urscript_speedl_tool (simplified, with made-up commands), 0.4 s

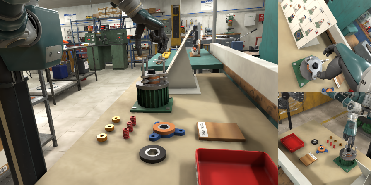R 36 59 720, -1 100 0, 91 1 42, 66, tips 15 6 124, 24 87 125, 6 87 125, -10 40 66, -22 39 59. Base. Camera 264, -2 28 96, 100 7 0

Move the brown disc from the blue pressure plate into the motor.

speedl(in_tool([-0.165, -0.062, -0.021, 0.00, 0.00, 0.00]), a=5)
rq_move(78)
set_thumb([0.000, 0.000, 0.000])
set_index([0.000, 0.000, 0.000])
set_middle([0.000, 0.000, 0.000])
set_ring([0.000, 0.000, 0.000])
set_little([0.000, 0.000, 0.000])
set_base([0.000, 0.000, 0.000])
